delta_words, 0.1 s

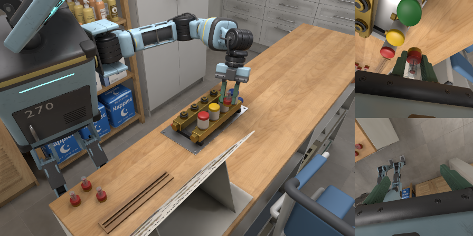R -647 419 370, 0 100 0, -80 0 -59, 110. L 162 596 788, -14 92 -36, 93 0 -37, 30. Base. Camera 763, -2 65 76, 100 3 0

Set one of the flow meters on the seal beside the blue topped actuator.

R right 0 L left 8 up 6 away 51 ccw 2 tipleft 1 close 29 B500500500
